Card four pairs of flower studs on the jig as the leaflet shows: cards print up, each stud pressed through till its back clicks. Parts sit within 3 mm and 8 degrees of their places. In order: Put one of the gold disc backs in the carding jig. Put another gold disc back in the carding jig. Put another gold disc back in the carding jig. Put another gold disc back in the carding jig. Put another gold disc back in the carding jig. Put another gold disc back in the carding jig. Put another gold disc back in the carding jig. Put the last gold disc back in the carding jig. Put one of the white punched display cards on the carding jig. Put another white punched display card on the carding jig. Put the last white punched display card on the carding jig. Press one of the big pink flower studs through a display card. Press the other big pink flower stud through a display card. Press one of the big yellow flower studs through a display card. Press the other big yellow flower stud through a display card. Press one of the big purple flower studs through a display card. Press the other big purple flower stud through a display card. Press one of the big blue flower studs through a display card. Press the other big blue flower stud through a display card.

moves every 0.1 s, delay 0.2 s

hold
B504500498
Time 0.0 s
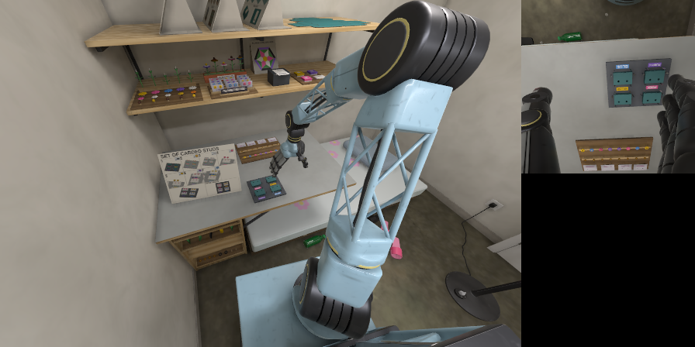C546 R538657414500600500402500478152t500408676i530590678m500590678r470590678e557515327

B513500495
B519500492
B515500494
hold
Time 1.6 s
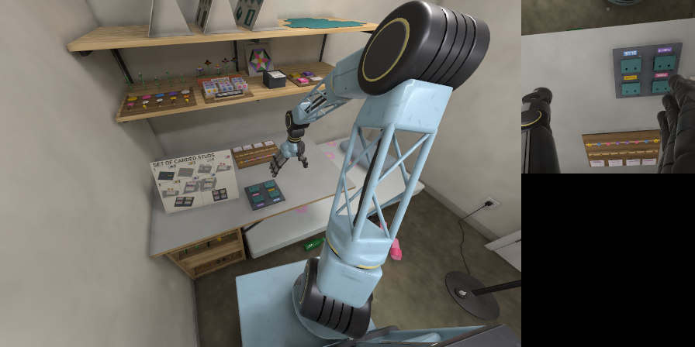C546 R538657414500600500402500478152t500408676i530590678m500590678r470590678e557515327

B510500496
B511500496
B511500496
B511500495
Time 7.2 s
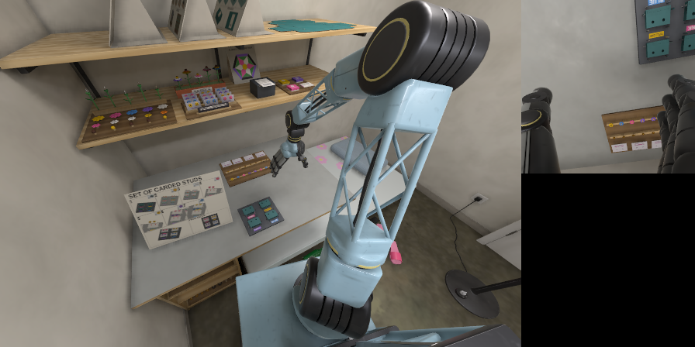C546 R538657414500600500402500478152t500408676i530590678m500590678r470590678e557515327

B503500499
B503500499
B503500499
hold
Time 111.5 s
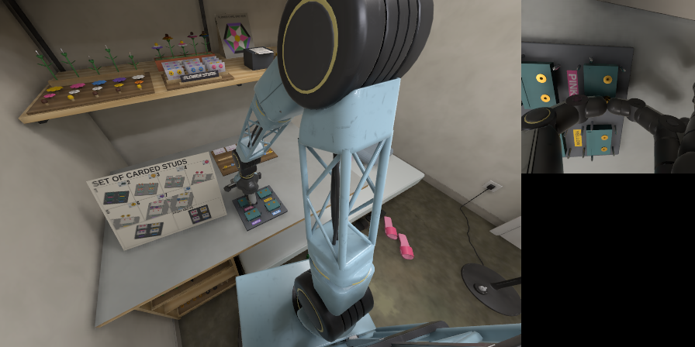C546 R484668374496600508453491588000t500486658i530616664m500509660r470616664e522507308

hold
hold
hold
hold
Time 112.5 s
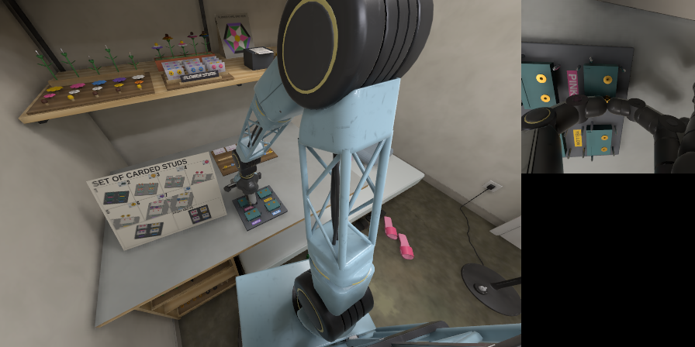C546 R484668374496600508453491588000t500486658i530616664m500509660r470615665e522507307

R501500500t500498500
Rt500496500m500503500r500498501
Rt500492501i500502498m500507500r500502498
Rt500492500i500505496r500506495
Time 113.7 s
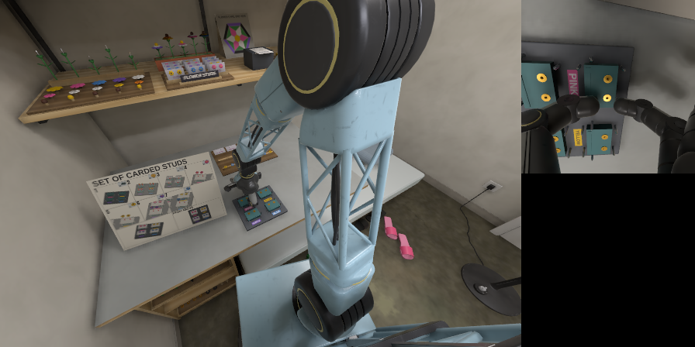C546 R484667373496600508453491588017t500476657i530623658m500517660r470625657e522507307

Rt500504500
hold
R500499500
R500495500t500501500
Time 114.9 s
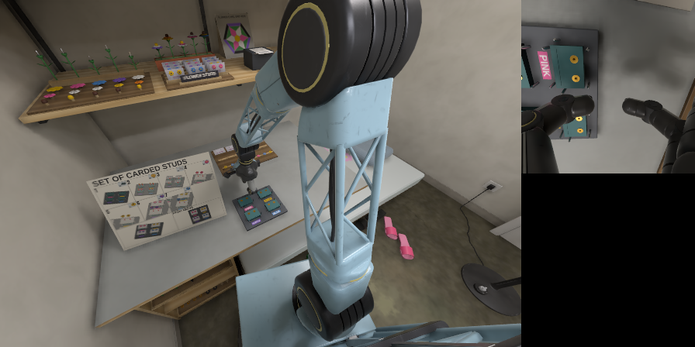C546 R482662388497600506454493588038t500469658i530622659m500530660r470625657e522508311

R479502549499501500500
R476501547
R472500545500500499500
R470500544
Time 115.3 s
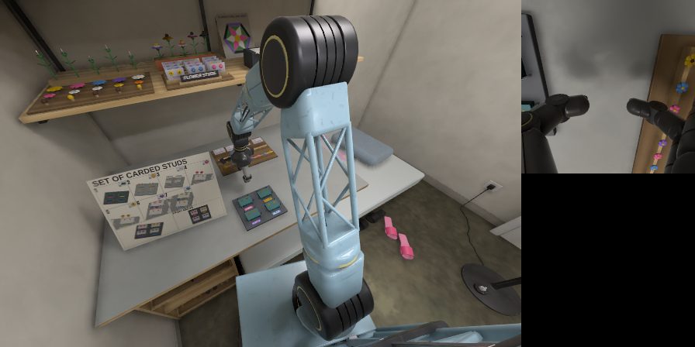C546 R474662410498600504455496589047t500463658i530622659m500534660r470625657e516516327

R469500543500500500500
R468500543500500500500
R467501542500500500500
R467503542500499500500
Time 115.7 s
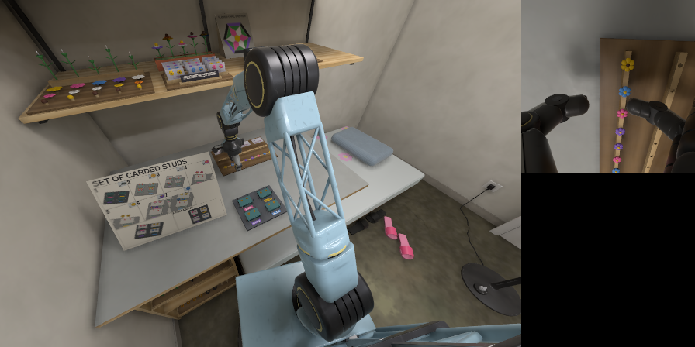C546 R462662429499600502455497589048t500463658i530622659m500534660r470625657e508527340

R468504542500499500500
R468506540500499500500
R469507538500499500500
R473507533500499500500
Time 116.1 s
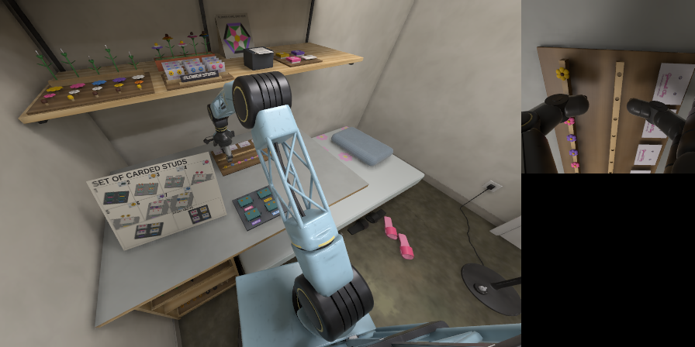C546 R447664449500600500454500589048t500463658i530622659m500534660r470625657e497547356

R478506528
R483504521
R488503515500500500500
R492503509
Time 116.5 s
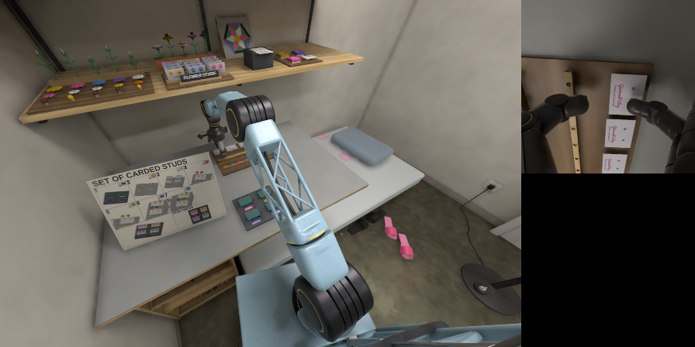C546 R438666461500600500454500589048t500463658i530622659m500535660r470625657e491560364

R496504505
R498502502
hold
hold
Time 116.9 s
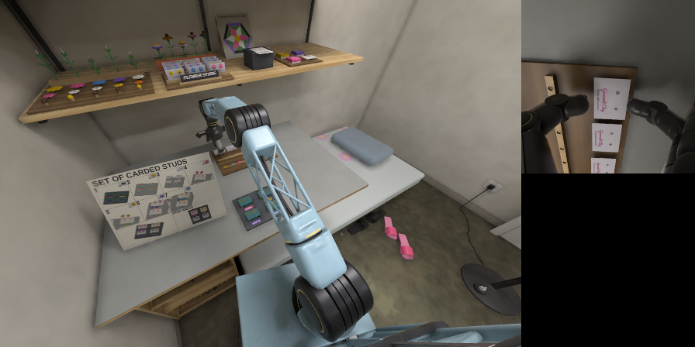C546 R435667464501600499454501589048t500463658i530622659m500535660r470625657e489568367

hold
R501501501
R502503503
R503506504
R503507504
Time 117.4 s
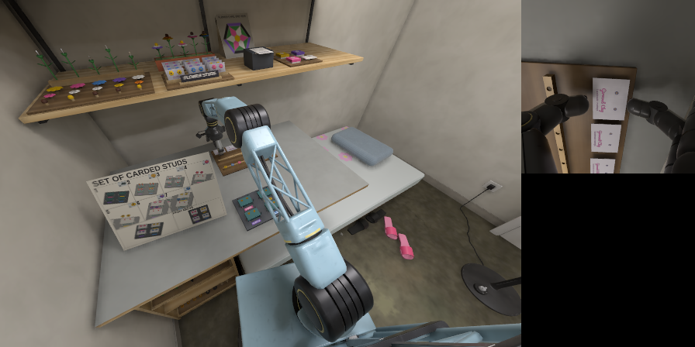C546 R435668465500600500454501589048t500463658i530622659m500535660r470625657e489568368

R502506502
R500503501
R500501500
hold
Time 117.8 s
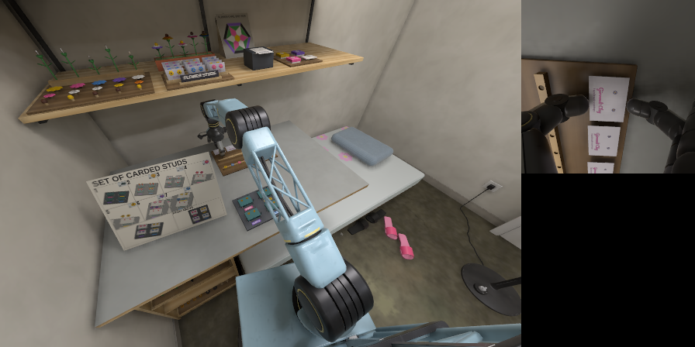C546 R436670466500600499454501589048t500463658i530622659m500535660r470625657e489570369

hold
Rt500501500i500502498m500498500
Rt500504500m500496500
Rt500502500i500501499m500497499r500499501
Rt500500499i500503497m500499500r500500499
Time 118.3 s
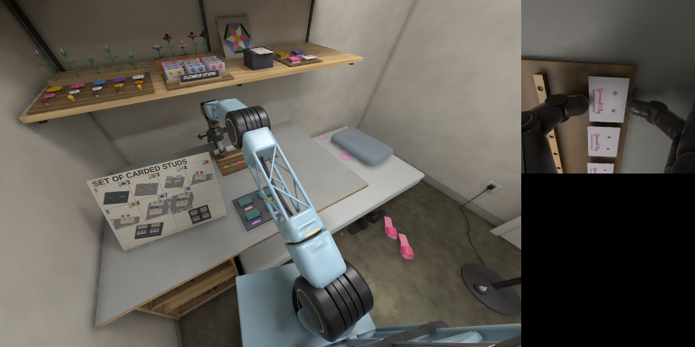C546 R436671466500600500454501589047t500463658i530622660m500534660r470625657e489570369

Rt500502500m500498500
Rt500504499i500503497m500497499r500499500
Ri500499500r500499501
Ri500498502m500497499r500498501
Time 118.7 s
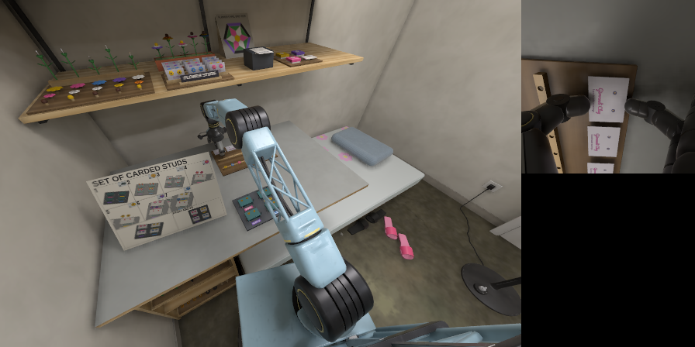C546 R436671466500600500454501589042t500465658i530621660m500531660r470621660e489570369

Ri500497502r500498501
Rt500502500r500498501
Ri500499500m500498500
Rr500503498
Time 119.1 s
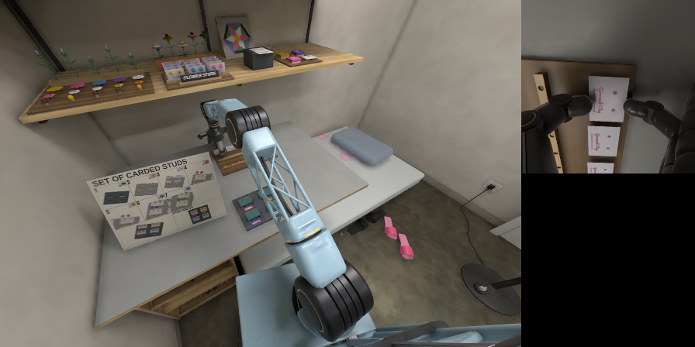C546 R436670466500600500454501589039t500468657i530614666m500530659r470613667e489570369

hold
R500500500
hold
R500499500i500507495m500499500r500502498
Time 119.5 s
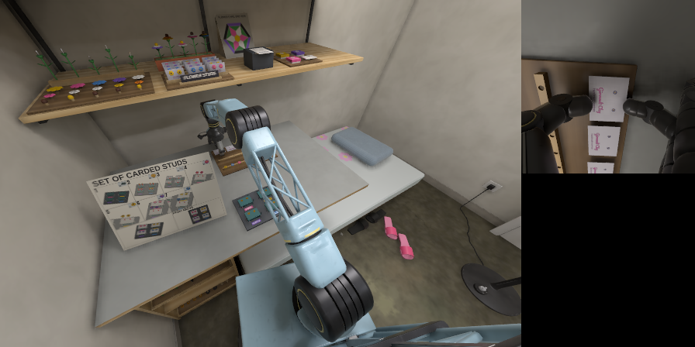C546 R436670466500600500454501589038t500468658i530610669m500529659r470614666e489570369

R500498500t500501500i500508494m500500501r500503498
R500496500i500509493r500504497
R500493500r500506495
R501491499i500506495
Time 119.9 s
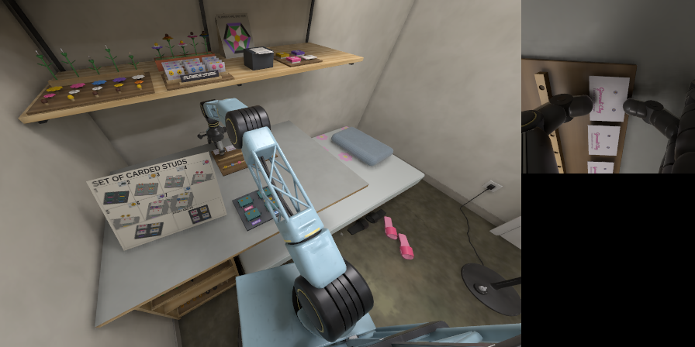C546 R436670466500600500454501589037t500469658i530615666m500530660r470615665e489570368

R503492496500500501500i500506495m500501500r500504497
R506495492r500501499
R512495485i500505496r500500499
R518494477r500501499
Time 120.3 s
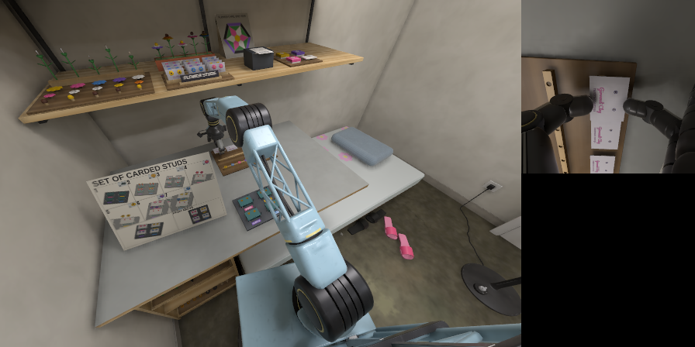C546 R437667464499600500454500589038t500469658i530618663m500530660r470621660e490566367

R524492469501500500500
R528492464t500499500i500502498r500506495
R530492459
R532493457500500500500
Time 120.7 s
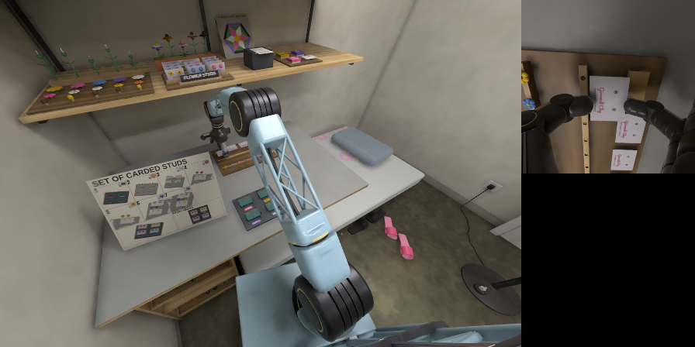C546 R446664452499600501453499588038t500469658i530622660m500530660r470619662e497549358

R532496456
R532498455
R532500456500500500500
R532499455
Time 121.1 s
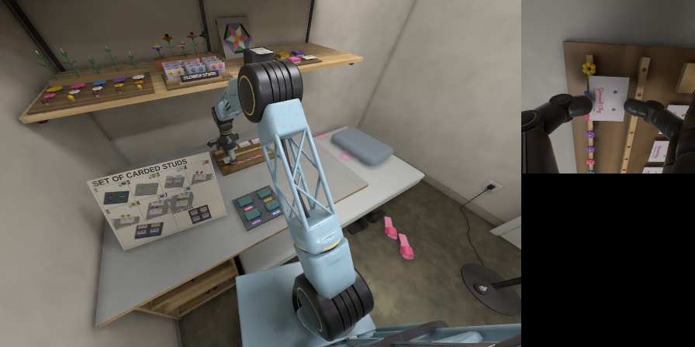C546 R457662435499600502453498588039t500468658i530619662m500530660r470621660e503535348

R531499455
R530499454
R528499453499499500500
R525499452500499500500
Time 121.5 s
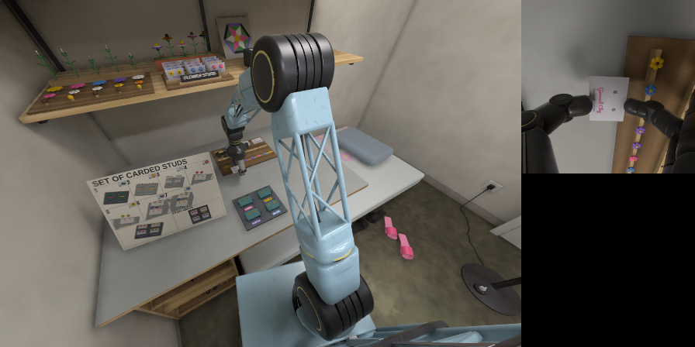C546 R471662416498600503453497588039t500468658i530619662m500530660r470621660e512522335

R521499450
R517498449500500500500
R510496449
R504497450
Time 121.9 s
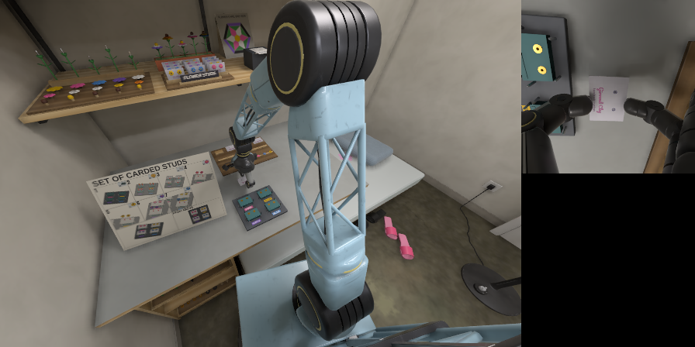C546 R481662394498600504452495588039t500468658i530619662m500530660r470621660e519513321

R499498456499501500500
R497500465
R497504477
R498508486
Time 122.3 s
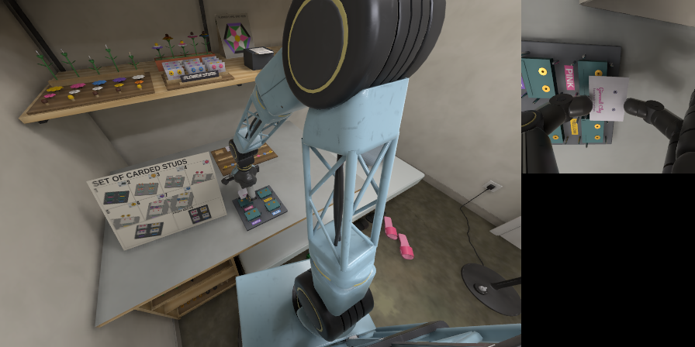C546 R482661373497600505453495588039t500468658i530619662m500530660r470621660e523506304

R499509494500500500500
R500507498
R500504500
hold
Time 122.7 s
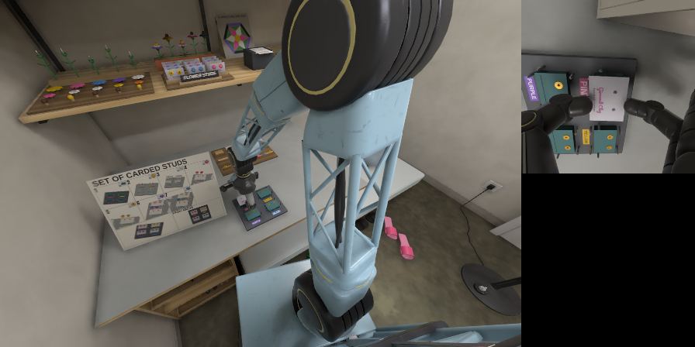C546 R481664369497600505453494588039t500468658i530619662m500530660r470621660e523506304

hold
hold
R500501501
R500502501501500500500
R500503501
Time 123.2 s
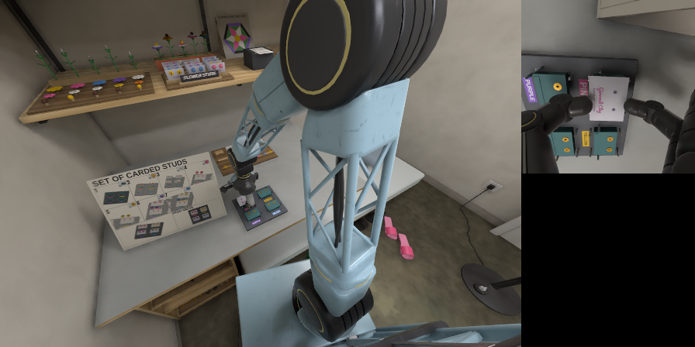C546 R481665369497600505453495588039t500468658i530619662m500530660r470621660e522506305

R500503500501500501500
R501504500
R501504500
R500504500
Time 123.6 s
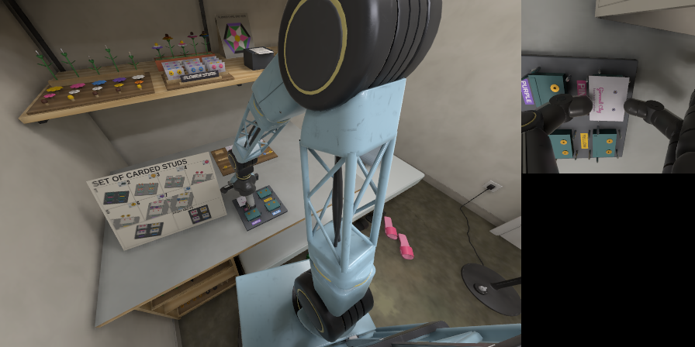C546 R481666369497600506453493588039t500468658i530619662m500530660r470621660e522506305

R500503500
hold
Ri500505496r500504497
hold
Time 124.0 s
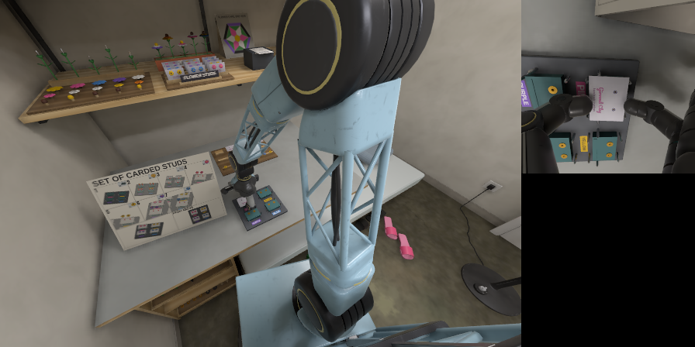C546 R481668369496600506453493588039t500468658i530619662m500530660r470621660e521507306

Ri500505496
Ri500503497
Rt500499500
Rt500495500m500504500
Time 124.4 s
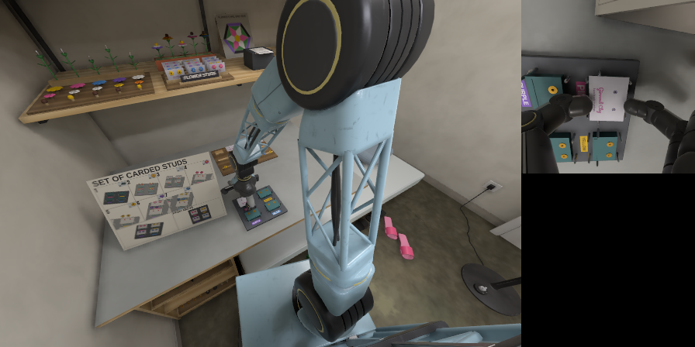C546 R481668369496600506453493588039t500468658i530624658m500530660r470624657e521507307

Rt500493501i500503497
Ri500504496
Rt500498500
hold
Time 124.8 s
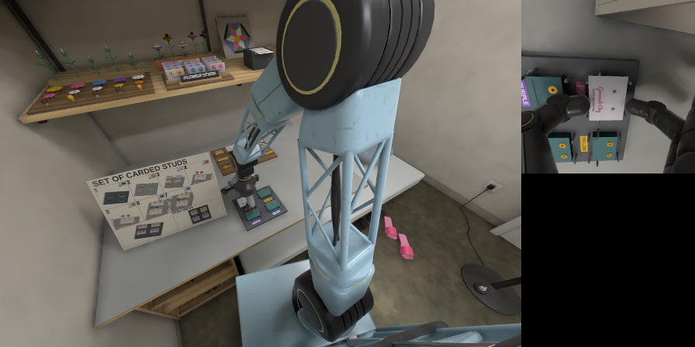C546 R481668369496600506453493588047t500463658i530622660m500534660r470625657e521507306

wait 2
R500494500
R500488501
R501484509
R501485519
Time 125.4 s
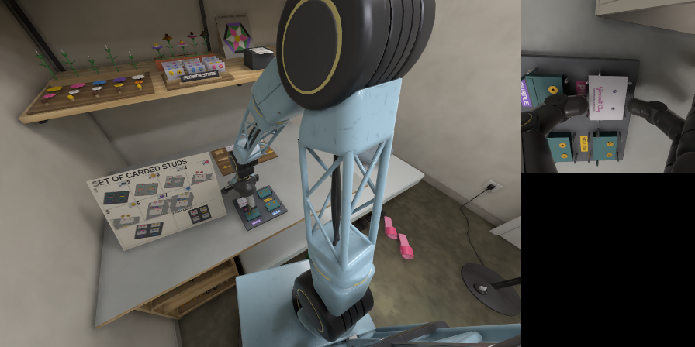C546 R481666369496600506453493588048t500463658i530622660m500534660r470625657e522506305

R502491533499500500500
R502498544
R499503553499500499500
R495504555
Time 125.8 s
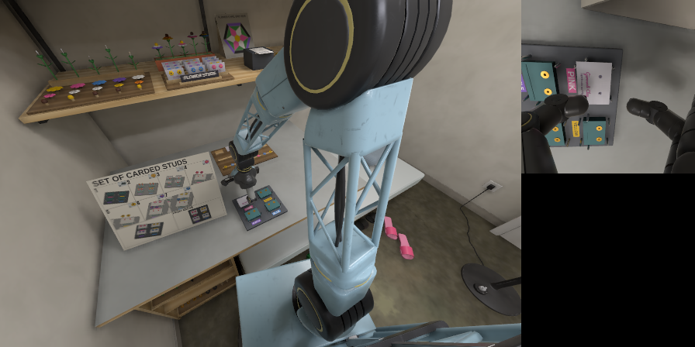C546 R482661377496600506453493588048t500463658i530622660m500534660r470625657e523506307

R491503555500500499500
R488502554500500500500
R485501553500500500500
R484501553500501500500
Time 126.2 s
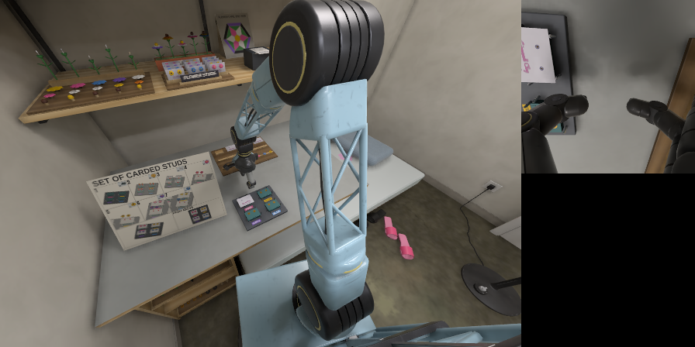C546 R480662400498600504453496588048t500463658i530622660m500534660r470625657e519514323

R483500553500501500500
R482500553
R481500552500500499500
R480501552
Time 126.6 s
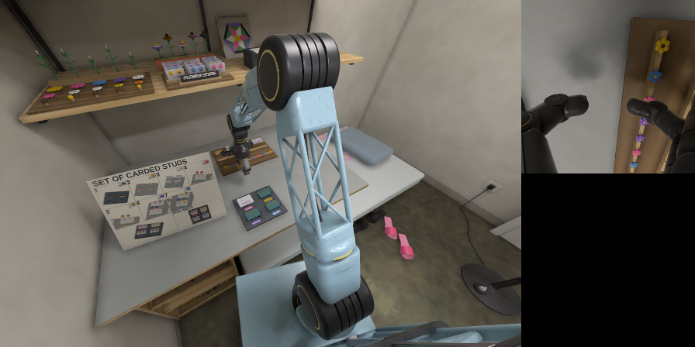C546 R474662423498600502454497589048t500463658i530622660m500534660r470625657e514524338

R479502551
R479502551500501500500
R478504549
R478508546500500500500
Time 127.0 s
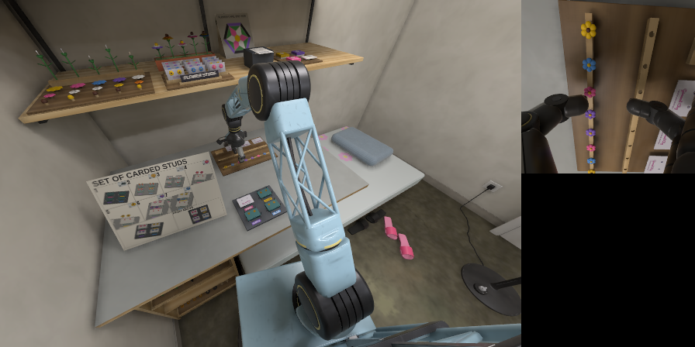C546 R466663446499600501454499589048t500463658i530622660m500534660r470625657e508538353

R481508540
R484507533
R488505524
R491504517
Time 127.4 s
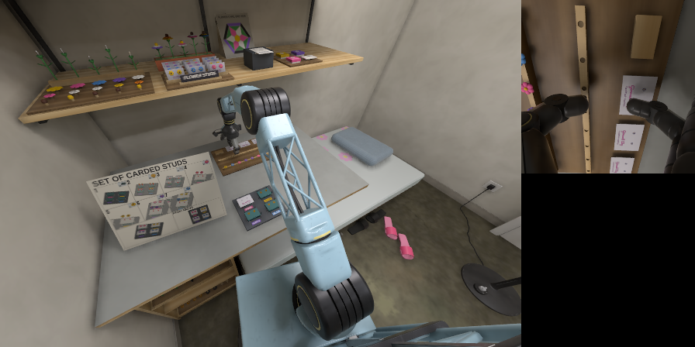C546 R457665465500600499454501589048t500463658i530622660m500534660r470625657e501557366

R494503511500500500500
R497503506
hold
R500500500
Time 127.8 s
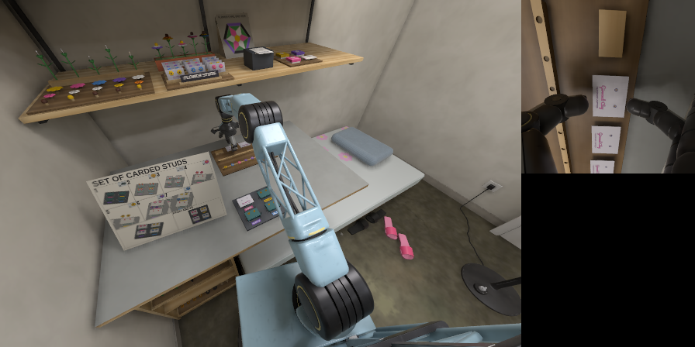C546 R453667474500600499455501589048t500463658i530622660m500534660r470625657e498569372

hold
hold
R501501500
R501504500501499500500
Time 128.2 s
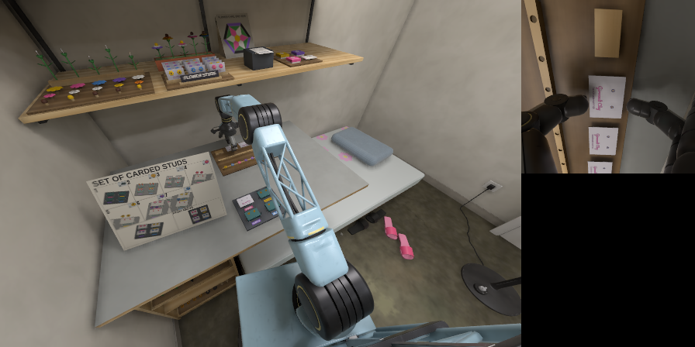C546 R453667474500600499455501589048t500463658i530622660m500534660r470625657e498569372

R502506500
R502507500
R501506500
R500504500
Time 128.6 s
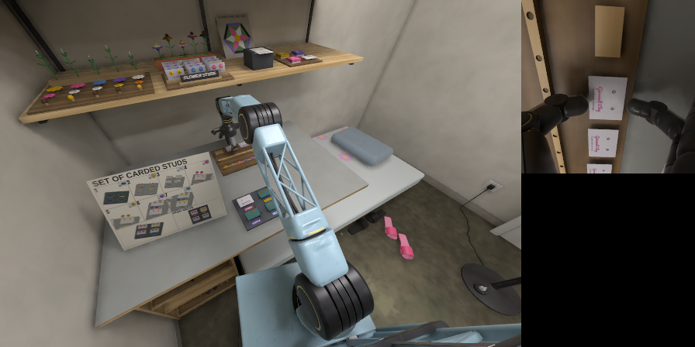C546 R453669475500600500454500589048t500463658i530622660m500534660r470625657e498569372

hold
Rt500502500i500503497m500499500
Rt500505500m500496500
Rt500502500i500502498m500497499r500498502
Ri500503497m500499500r500500501
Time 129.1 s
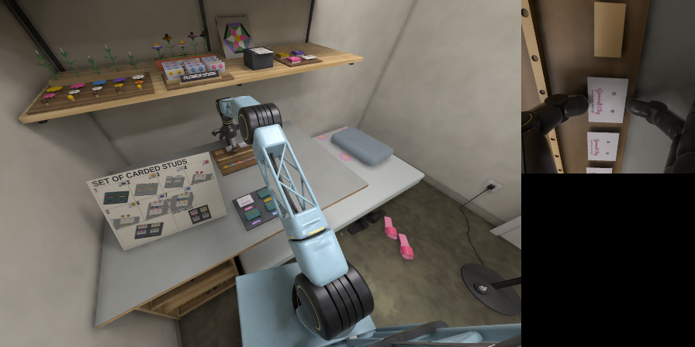C546 R454671475500600500454500589046t500464658i530621660m500534660r470625657e498569373

Rt500502500m500499500
Rt500504499i500503498m500497499r500498502
Ri500499500m500496499r500495504
Ri500497502r500494505
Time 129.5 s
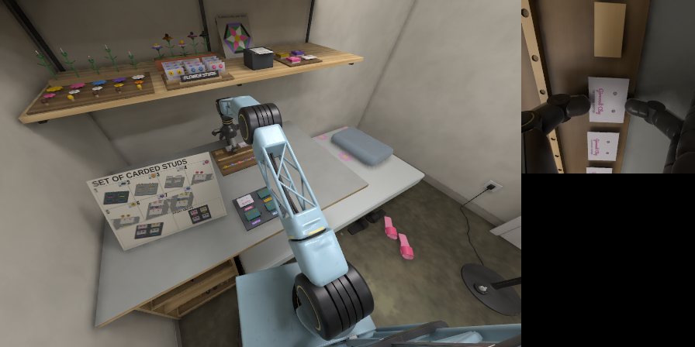C546 R454671475500600500454500589043t500466658i530620661m500532660r470624657e498569373

Ri500494505r500495504
Rt500502500i500492506r500493505
Rt500502500i500492506r500494505
Ri500496503r500494504
